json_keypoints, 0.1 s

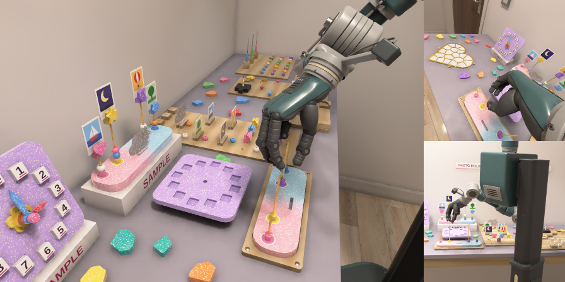R 451 27 981, 3 26 -97, 100 -2 3, 19, tips 15 30 125, 23 64 125, 6 64 125, -10 40 66, -22 39 60. Base. Camera 669 381 1255, -20 -83 -52, -97 23 1
{"arm": {"points": [447.2, -3.7, 1097.2, 431.4, 27.7, 980.9, 470.3, 26.8, 981.9], "thumb": [15.1, 29.8, 124.5], "index": [23.5, 63.9, 125.2], "middle": [6.0, 63.7, 125.3], "ring": [-9.9, 40.2, 66.3], "little": [-21.5, 38.8, 60.0]}, "base": [0.0, 0.0, 0.000]}

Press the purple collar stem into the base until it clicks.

{"arm": {"points": [417.4, -7.7, 1135.9, 399.4, 22.7, 1019.5, 438.1, 24.4, 1020.5], "thumb": [15.0, 30.0, 124.5], "index": [23.5, 63.8, 125.2], "middle": [6.0, 63.6, 125.3], "ring": [-9.9, 40.3, 66.3], "little": [-21.3, 38.7, 60.0]}, "base": [0.1, 0.1, 0.000]}
